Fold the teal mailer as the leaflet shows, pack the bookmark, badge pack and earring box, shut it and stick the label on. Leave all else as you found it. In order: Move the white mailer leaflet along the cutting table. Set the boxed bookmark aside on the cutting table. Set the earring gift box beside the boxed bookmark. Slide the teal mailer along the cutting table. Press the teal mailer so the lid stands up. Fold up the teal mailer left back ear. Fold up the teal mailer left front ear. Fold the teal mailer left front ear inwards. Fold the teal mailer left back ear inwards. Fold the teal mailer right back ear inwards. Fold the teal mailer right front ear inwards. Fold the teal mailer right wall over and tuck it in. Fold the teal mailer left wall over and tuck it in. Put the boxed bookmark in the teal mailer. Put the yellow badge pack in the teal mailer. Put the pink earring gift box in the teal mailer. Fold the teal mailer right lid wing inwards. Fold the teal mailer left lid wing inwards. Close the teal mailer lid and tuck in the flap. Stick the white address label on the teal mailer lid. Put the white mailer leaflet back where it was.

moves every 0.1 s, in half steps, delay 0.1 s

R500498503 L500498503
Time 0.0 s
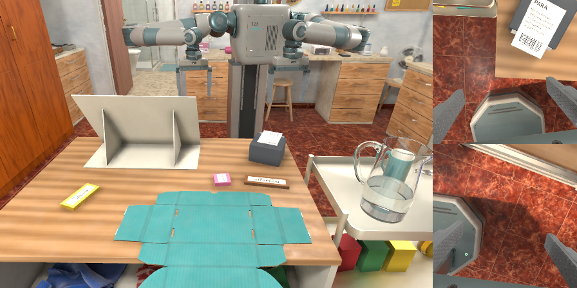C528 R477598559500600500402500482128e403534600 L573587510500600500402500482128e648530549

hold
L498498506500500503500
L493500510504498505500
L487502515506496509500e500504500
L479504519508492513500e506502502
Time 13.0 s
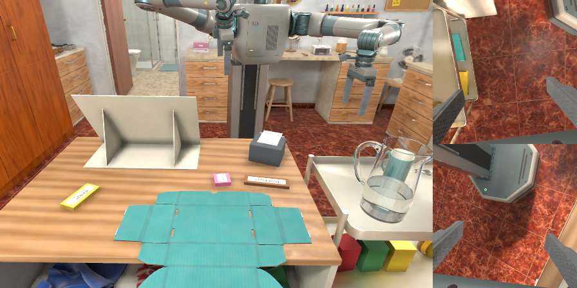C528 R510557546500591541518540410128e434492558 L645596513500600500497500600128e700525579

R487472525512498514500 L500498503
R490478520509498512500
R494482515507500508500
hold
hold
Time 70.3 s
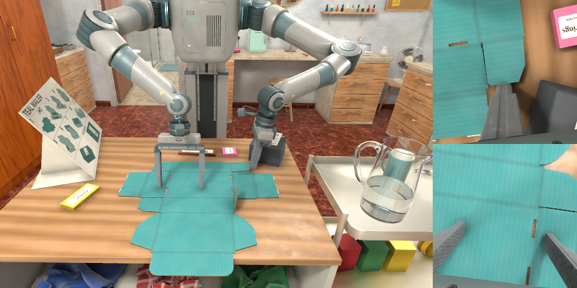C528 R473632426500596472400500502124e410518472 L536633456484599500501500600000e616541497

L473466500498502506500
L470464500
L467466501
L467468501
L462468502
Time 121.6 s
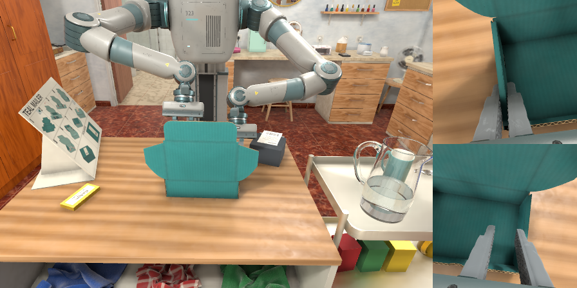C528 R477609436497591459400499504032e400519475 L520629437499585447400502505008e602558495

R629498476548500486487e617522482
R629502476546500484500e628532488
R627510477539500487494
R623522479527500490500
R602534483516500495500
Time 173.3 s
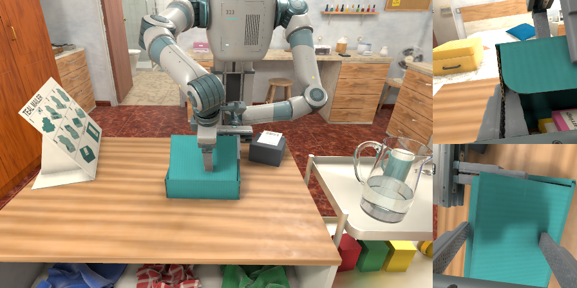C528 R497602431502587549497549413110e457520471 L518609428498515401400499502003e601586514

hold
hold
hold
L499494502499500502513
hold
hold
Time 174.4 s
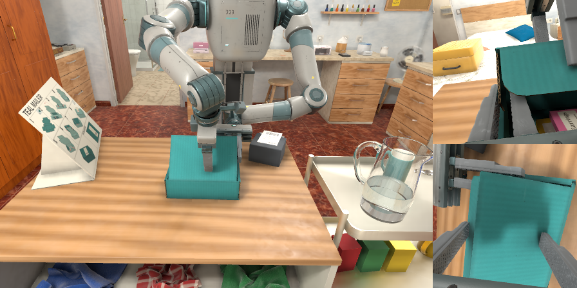C528 R497602431502587549497549413111e456520471 L517608430498514401400498502015e601586515

R499508504494500501495 L505482608e516522529
R498516506484498501500 L505484608e512526534
R498522509477498501495 L505486588e507522530
R498524509472498501500 L503490557e504514518
R500524507472500501495
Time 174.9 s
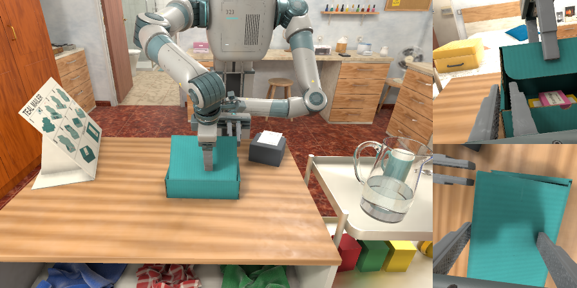C528 R497604432501591542498542409102e451518471 L518605453497515401400498503015e605592521

R498524506472500501500e454482508
R499524504473500500500
R498522506473498500500
R500518507477500501500
hold
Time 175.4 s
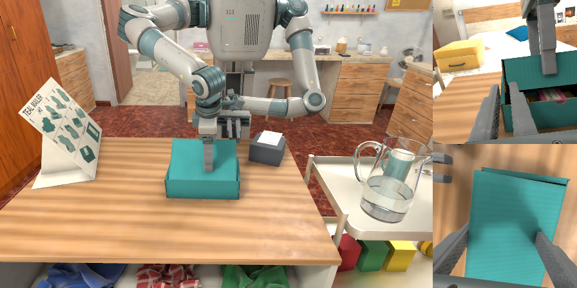C528 R497608433500597523497523403097e439514474 L518604456498515401400498502015e604592522

R500508503
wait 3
L500500500
hold
L500500500
L500500500
hold
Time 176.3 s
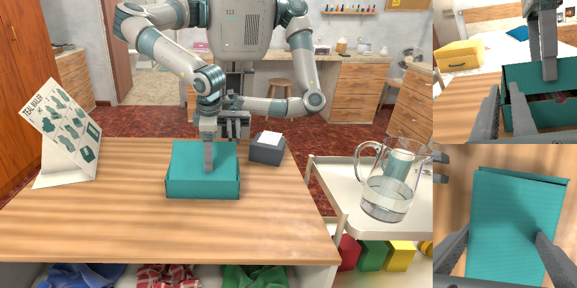C528 R497610433500599516497516401097e437513475 L518605455498514401400498502015e604592522

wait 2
R500508503494500501500 L522484521494508481500
R499512504487500501500 L540472540488514459503
R499514504484500501500 L559468558486520442500e582466483
R499514504483500500500 L564474565483520438500e585462486
R499514504484500501500 L567482567485520437500e586460489
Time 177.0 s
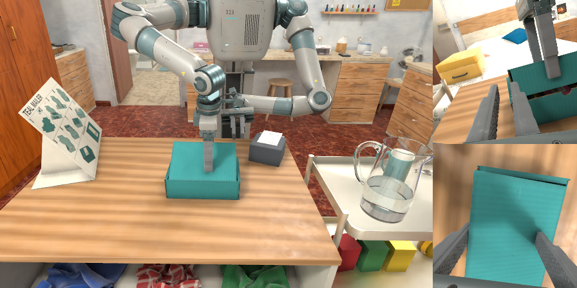C528 R497611434500599510497510401097e434512475 L523601461493511401402516508018e612590521

R499516504484500501504 L567490567485520437500e586460494
R498514506487500501500 L569494568485520437500e584460497
R497514508493500500508 L568496570483520438500e588466512
R497512510500500500500 L568498570483520438500e591472528
R498510513507500500504 L568498570483520438500e597478547
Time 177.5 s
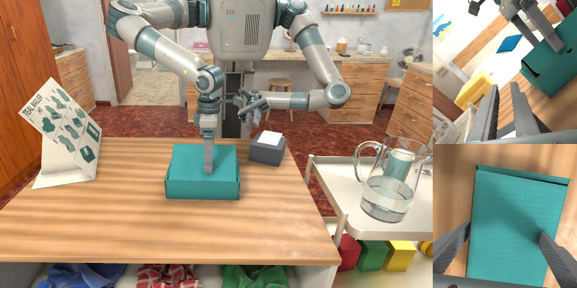C528 R497613434500600499497499400109e431511477 L537599475482506402422560518018e630582520

R498512516513500499500 L568500570483520438500e597472547
R498512516516500499500 L566504569483520438500e594464542
R498516516517500500500 L566508569483520438500e595464550
R498516513517500500500 L566512566483520438500e595464560
R497514510514500501500 L564522565483520438500e596466576
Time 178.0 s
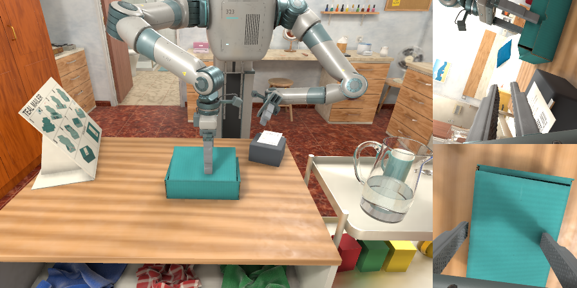C528 R497614435501600503497503400114e431512477 L551600489470506405459589519018e650576530

L560532564485520439500e591470589
L557558562488516449500e575480590
L551574555491512461500e554494585
L534562538494508478500e532500558
L517534520
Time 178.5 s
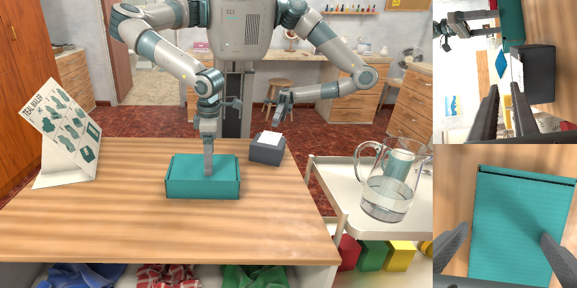C528 R497614436500600507497507400114e433513476 L563607501462511408498599513018e667571547

L505510506
hold
hold
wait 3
L496498499
hold
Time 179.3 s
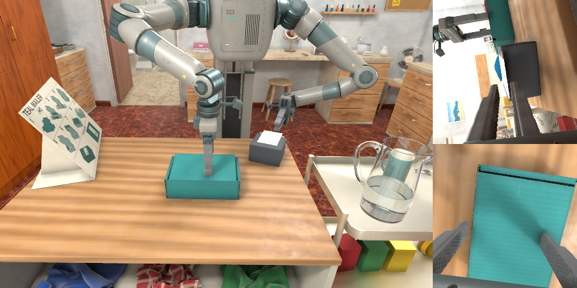C528 R497615436500600507497507400113e433513476 L566613505460512409505599511018e669571552

hold
hold
hold
R494478501506506502500 L490504483
R489450494506516502497e501474498 L481510466
R489438484502536501500e498466499 L476510458
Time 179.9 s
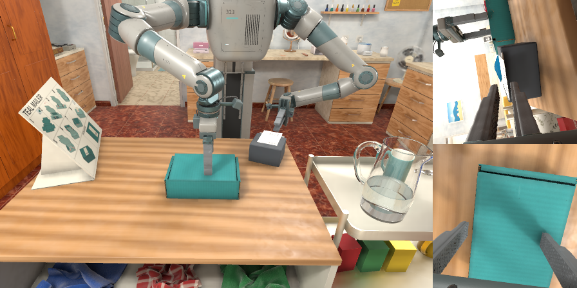C528 R496614436500600509496509400113e433513476 L565614503460512409505599511018e669571551

R487446481499554502497e493468502 L478506462
R487464483498566503500e492476504 L482502467
R487470481498572503497e496482502 L485502469500500500497
R485474479498574503500e496484502 L490502480
R487474478498574503497 L494500491500500500497
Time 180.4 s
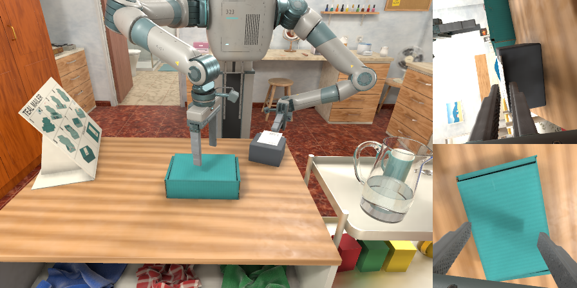C528 R494604432502600507456507411104e431507477 L561615495460512409505599511015e665573546

R484474478496572505500
R484476478496572505497 L499498502500500500497
R484476478495572504500
R485476477495574504497e503482500 L499498502500500500497
R485474477495574504500e507480498
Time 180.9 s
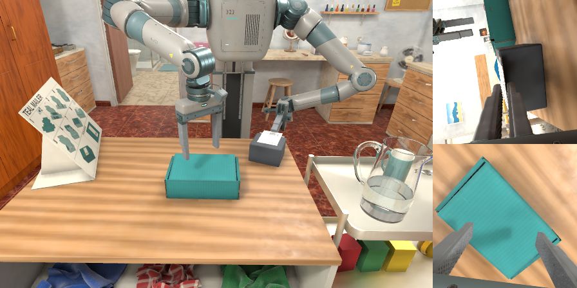C528 R491599426502600504416504446095e429503477 L561615494460512409505599511001e664573545

R487474478496572505497e508480499 L500498503500500500497
R487476478498572503500e510486497
R485478479498568503497e510486497
R489484484498550503500
R495490494499526502497
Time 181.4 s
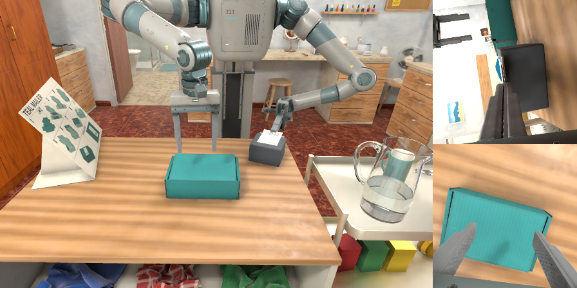C528 R488594421500600501400500495089e430499477 L561614494460511409504599510000e664573545

hold
R499496502498502499497
hold
R500498503500500500497
hold
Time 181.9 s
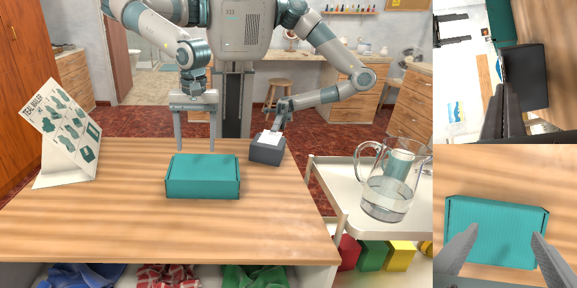C528 R487594421500600500400500503080e430498478 L561614494460511409504599510000e664573545

R500498503500500500497
hold
R499498502500500500497
hold
R502498501500500500497
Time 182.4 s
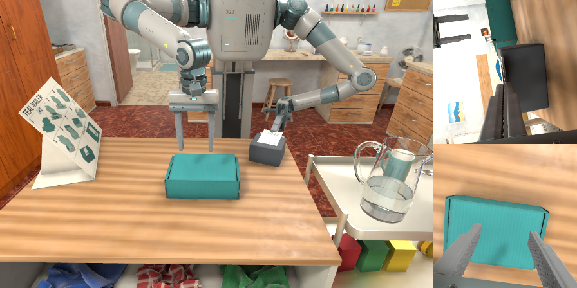C528 R487594421500600500400500503074e430498478 L561614494460511409504599510000e664573545

hold
R499498502500500500497
R499498502
R499498502500500500497
hold
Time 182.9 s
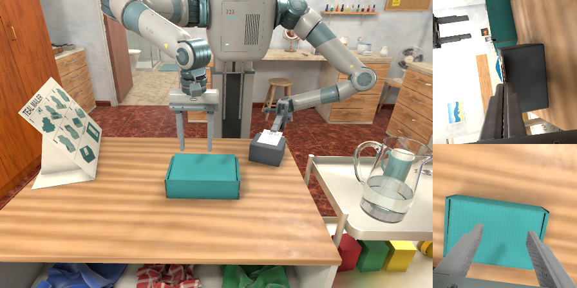C528 R487594421500600501400500503065e430498477 L561614494460511409504599510000e664573545

R500498503499500502497
hold
R500498503500500500497
hold
R499498502500500500497
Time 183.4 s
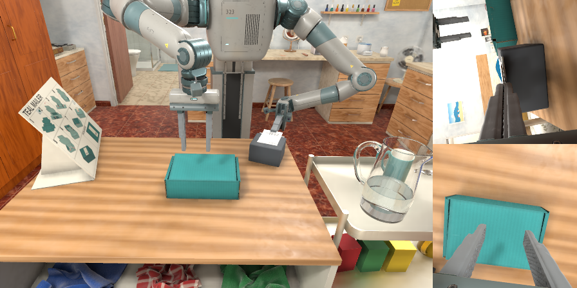C528 R487594421500600500400500503059e430498477 L561614494460511409504599510000e664573545

hold
R499498502500500500497
hold
R502498501498500499497
hold
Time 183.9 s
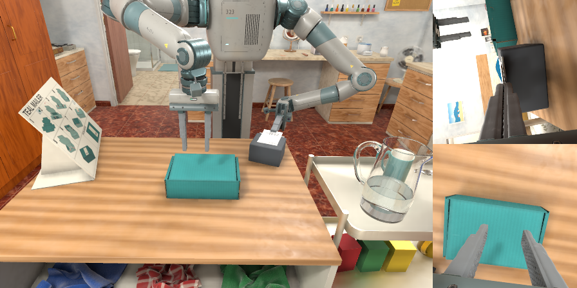C528 R487594421500600501400500503050e430498477 L561614494460511409504599510000e664573545

R500498503500500500497 L500502503
L502490504
R499498502500500500497 L501474506
L492444501e507484488
R499498502500500500497 L477424491e496486472
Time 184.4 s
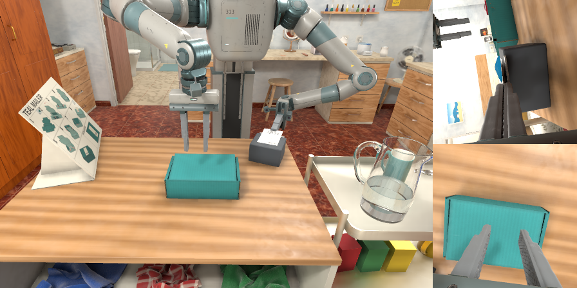C528 R487594420500600500400500503044e430498477 L561612495460512409504599511000e665572545

L451426472500498500500e470498450
R499498502500500500497 L428446452e443516436
L413466439501492498500e413534429
R499500502500500500497 L407480434501488498500e393546429
R500498503 L407488434501484498500e381548432
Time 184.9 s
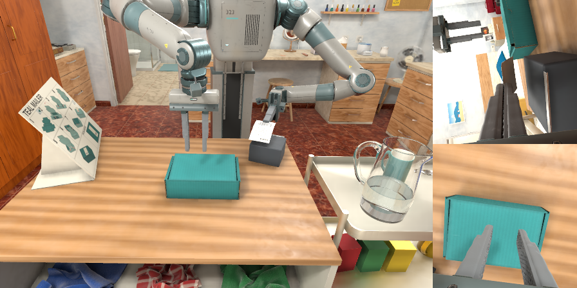C528 R487594420500600500400500503035e430498477 L549601486462512408505599512000e658573535

R500498503500500500497 L407494434503482500500e375546437
L407496434503480500500e373540443
L407496434503480500500e371534449
L409498435503482500500e373528456
L409498435503482500500e374522462
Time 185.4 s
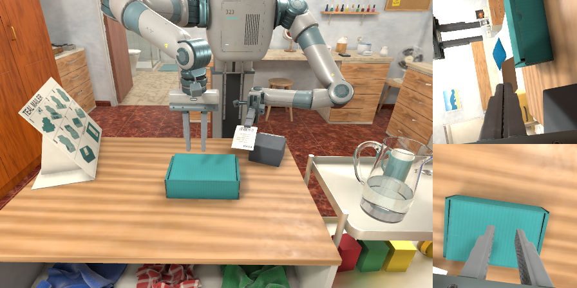C528 R487594420500600501400500503032e430498477 L529600471475514404503599513000e631583522

R500498503 L409500435503482500500e373516466
R500498503500500500497 L409500435503482500500e373512471
R500498503 L409500435503482500500e373506476
L409502435503482500500e373502481
L409504435503484500500e373496486
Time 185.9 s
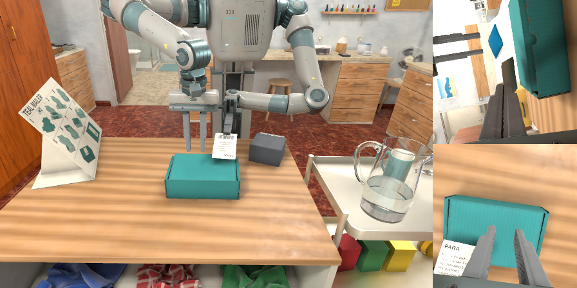C528 R487594421500600501400500503029e430498477 L509600457488516402502599516000e604587515

L409506435503486500500e377492489
L409510435503490500500e383486491
L413512439502494501500e395482494
L440508456e428486497
L469504477e464490498
